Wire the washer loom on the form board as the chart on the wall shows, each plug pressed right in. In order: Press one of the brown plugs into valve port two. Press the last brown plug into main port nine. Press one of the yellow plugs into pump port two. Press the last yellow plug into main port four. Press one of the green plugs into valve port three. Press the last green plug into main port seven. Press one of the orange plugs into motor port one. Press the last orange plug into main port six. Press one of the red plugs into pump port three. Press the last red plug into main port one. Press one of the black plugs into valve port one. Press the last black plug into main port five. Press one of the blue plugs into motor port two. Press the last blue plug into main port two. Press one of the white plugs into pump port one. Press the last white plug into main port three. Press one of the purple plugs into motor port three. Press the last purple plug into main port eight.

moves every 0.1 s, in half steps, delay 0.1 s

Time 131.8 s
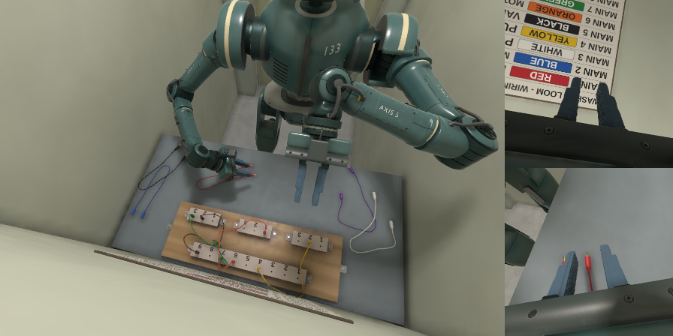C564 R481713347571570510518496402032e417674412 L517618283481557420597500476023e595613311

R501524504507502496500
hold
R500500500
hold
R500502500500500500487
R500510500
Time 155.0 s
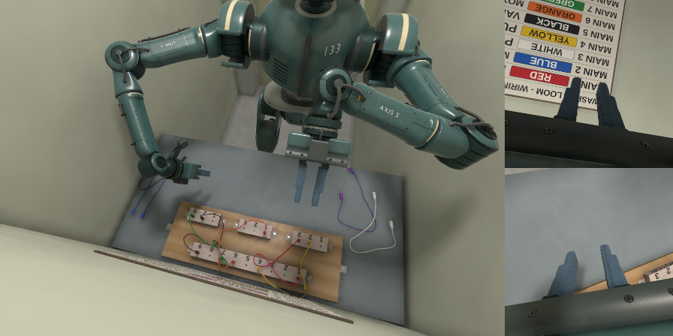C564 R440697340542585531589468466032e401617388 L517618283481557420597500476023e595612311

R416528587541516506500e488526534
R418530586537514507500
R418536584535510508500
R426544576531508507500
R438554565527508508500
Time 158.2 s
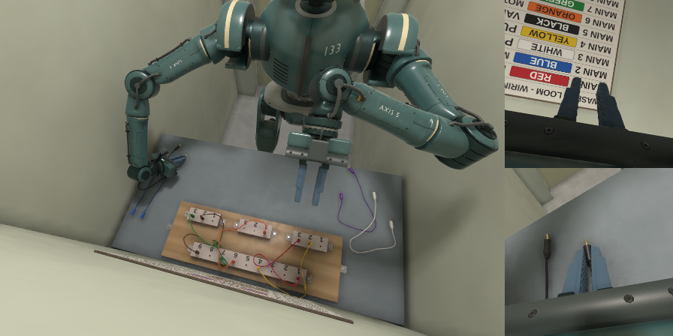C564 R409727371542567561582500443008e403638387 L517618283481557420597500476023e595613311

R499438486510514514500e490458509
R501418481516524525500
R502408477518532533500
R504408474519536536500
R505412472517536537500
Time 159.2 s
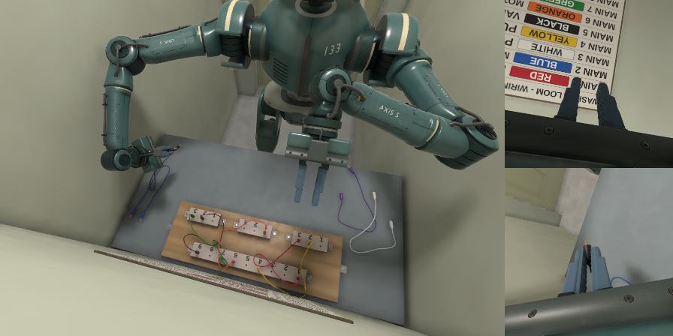C564 R411687357534576556531547417008e399618396 L517618283481557420597500476023e595612311

R511416460495538538500
R504412458489538538500
R499410455482538537500
R494408452476536537500
R487406450471530534500
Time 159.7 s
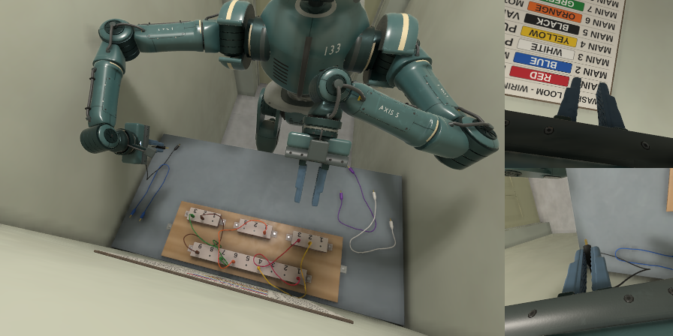C564 R413667347523588541488544411008e399608400 L517618283481557420597500476023e595612311

R484406450466526531500e506464515
R481404449460522531500
R476400446458518529500
R474400445457512527500
R472402447459508525500
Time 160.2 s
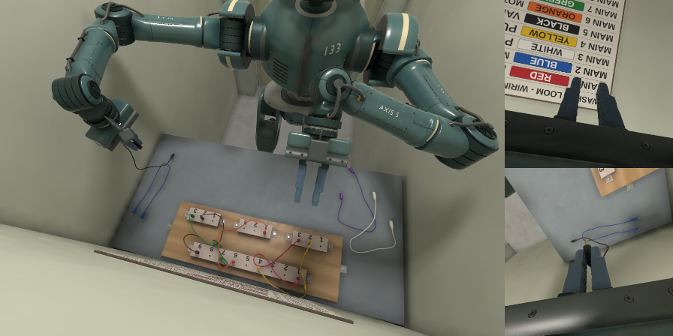C564 R408638332499600503455502411008e401600403 L517618283481557420597500476023e595612311

R473406449464504521500e511470501
R476414454475502515500
R483434465486500510500
R490458476
R493480487
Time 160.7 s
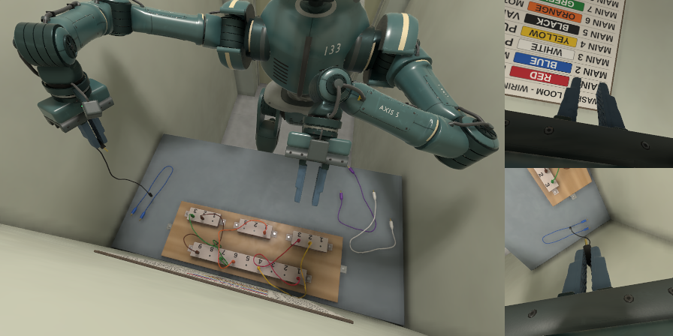C564 R402615320482595476453471417008e404592401 L517618283481557420597500476023e595612311

hold
R500500500
hold
hold
hold
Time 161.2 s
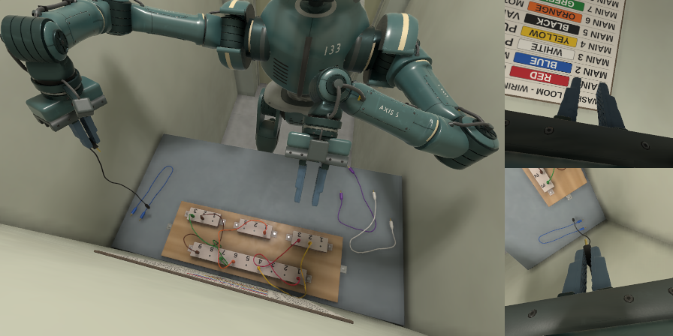C564 R401612318482595476454470417008e405590400 L517618283481557420597500476023e595612311

hold
R512500516500498500500
R527500533500496502500
R546496552504486507500
R560496568507476513500e492508541
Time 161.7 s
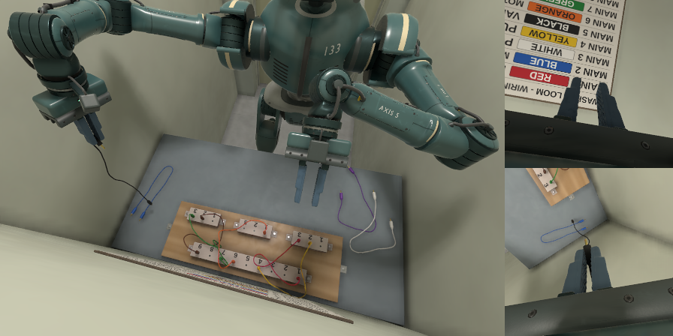C564 R404612321481595475455470416008e404591402 L517618283481557420597500476023e595612311

R571496579508468517500e493508545
R578496584509462518500e495506538
R587496575509460520500
R596500565511458520500
R604502546513456519500
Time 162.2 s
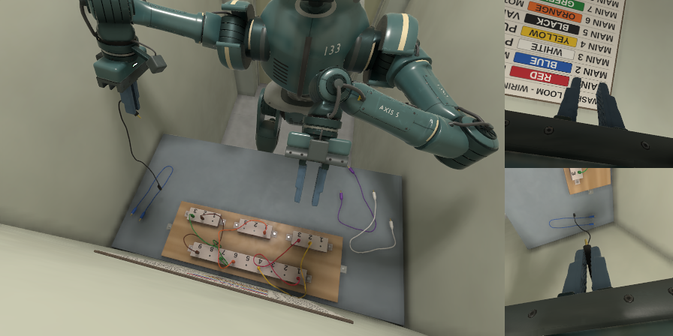C564 R423611341473593474487470405008e402593412 L517618283481557420597500476023e595612311

R612504530512454522500
R618506512512454522500e537432460
R619510499511454520500e549426449
R617516491511454518500e555430439
R614526486509452518500e562440433
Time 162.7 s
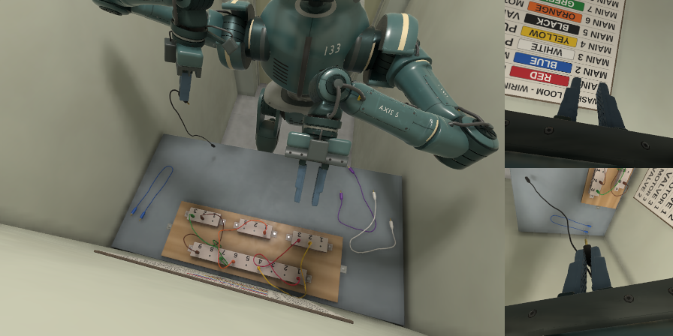C564 R449612348466590472527480406008e410580404 L517618283481557420597500476023e595612311

R604546480508454517500e561454429
R586568474506456515500
R548586461503458514500
R511600452501458512500
R485604446499460511500
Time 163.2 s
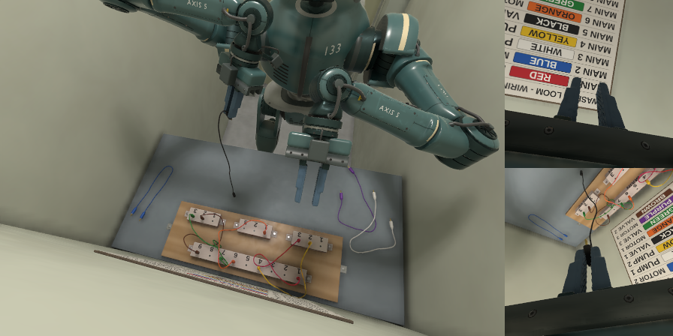C564 R475626342465586462567495426008e423570386 L517618283481557420597500476023e595612311

R470602444497462511500e469556473
R463600443496466509500e465560484
R461598444494468508500e461566491
R457596443493470506500e460572498
R457596443491474504500e463570501
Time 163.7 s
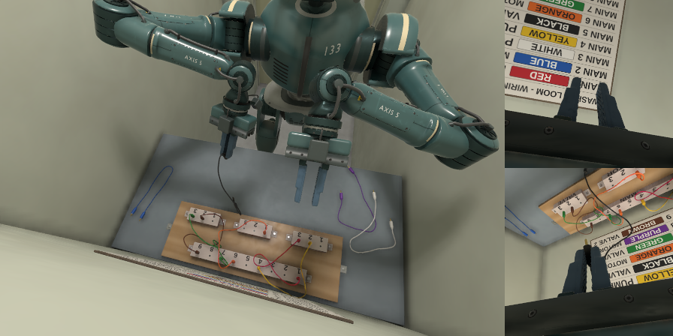C564 R468653327472582449588500452008e415586379 L517618283481557420597500476023e595613311

R457596443489476505500
R457598443489478505500e465586507
R457598443490480502500e466602513
R455600445492484502500e476592510
R456602449494492501500e491566496
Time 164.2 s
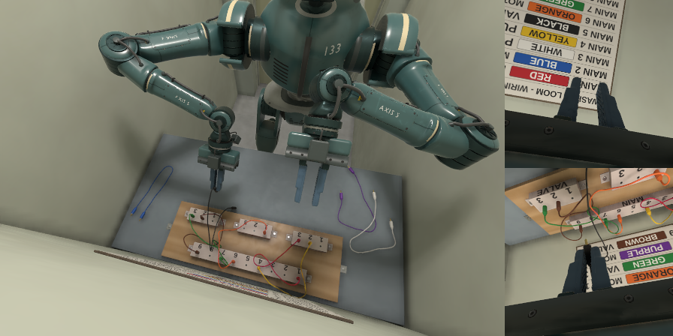C564 R457678312482576438596500472008e406607380 L517618283481557420597500476023e595613311

R461602452e501562485
R469602458e506568484 Le498500500
R476598469
R483578482
R492556492
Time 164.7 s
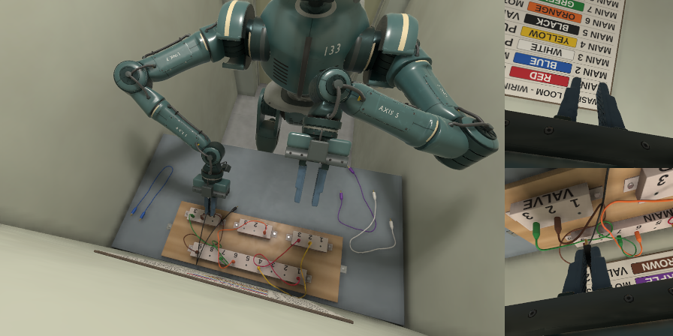C564 R448704301483574435597500475008e406625377 L517618283481557420597500476023e595613311

R498530499
hold
hold
hold
hold
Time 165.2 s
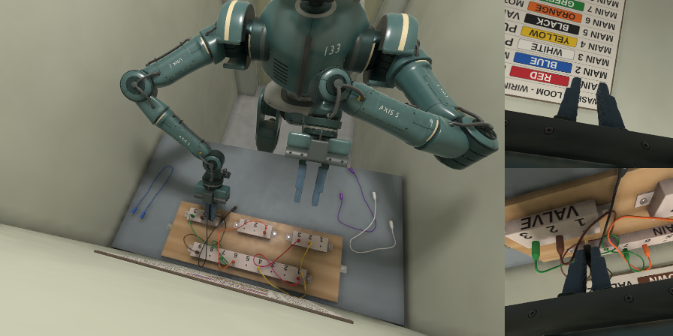C564 R447712300484574435597500475008e408629376 L517618283481557420597500476023e595613311

hold
hold
hold
hold
hold
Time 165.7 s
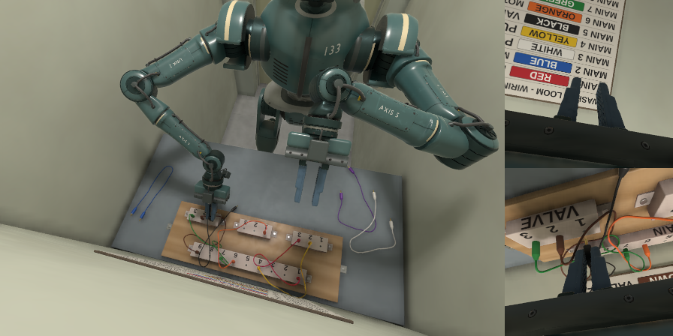C564 R447712300484574435597500475008e408629376 L517618283481557420597500476023e595613311

hold
hold
hold
hold
hold
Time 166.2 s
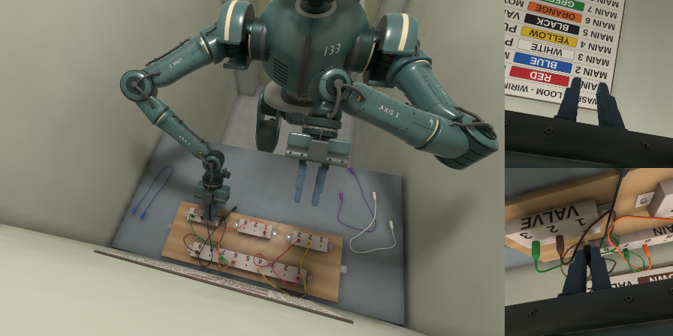C564 R447712300484574435597500475008e408629376 L517618283481557420597500476023e595613311

hold
hold
hold
hold
hold
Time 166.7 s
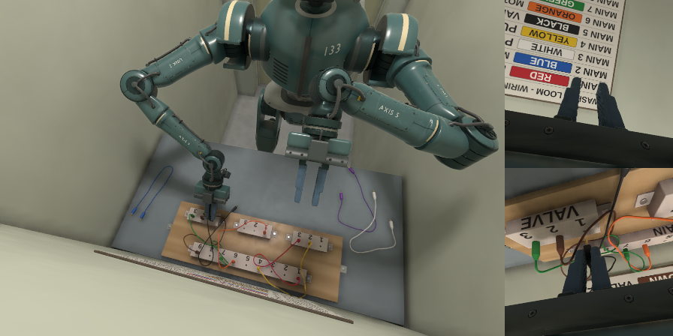C564 R447712300484574435597500475008e408629376 L517618283481557420597500476023e595613311

hold
hold
hold
hold
hold
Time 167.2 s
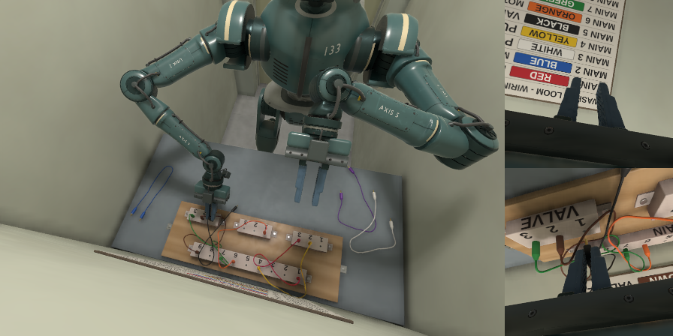C564 R447712300484574435597500475008e408629376 L517618283481557420597500476023e595613311

hold
hold
hold
hold
hold
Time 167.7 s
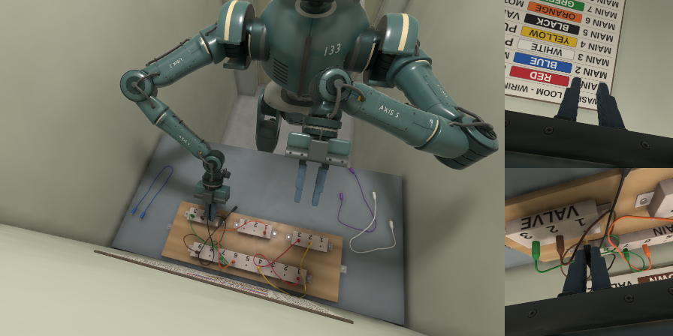C564 R447712300484574435597500475008e408629376 L517618283481557420597500476023e595613311

hold
hold
hold
hold
hold
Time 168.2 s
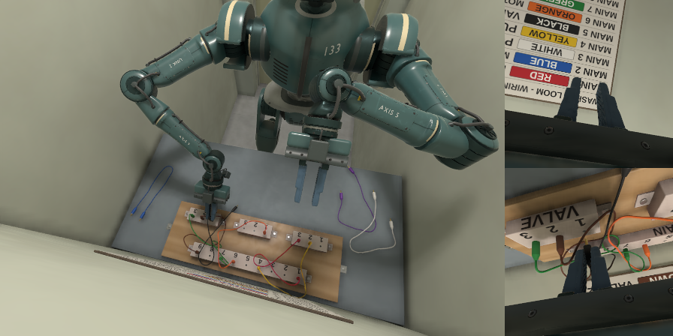C564 R447712300484574435597500475008e408629376 L517618283481557420597500476023e595613311

hold
hold
hold
hold
hold
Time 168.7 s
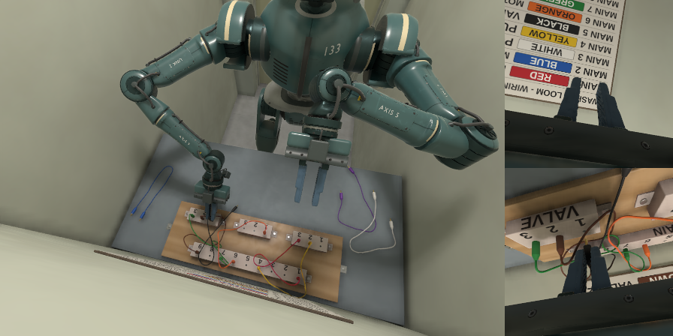C564 R447712300484574435597500475008e408629376 L517618283481557420597500476023e595613311

hold
hold
hold
hold
hold
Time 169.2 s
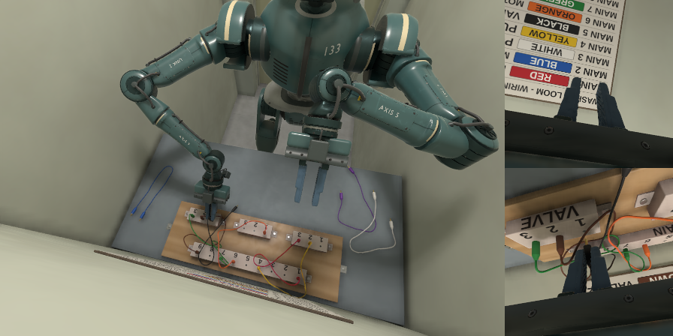C564 R447712300484574435597500475008e408629376 L517618283481557420597500476023e595613311

R500506500
R500512502502500500500
R500514502
R500514502
R500510498
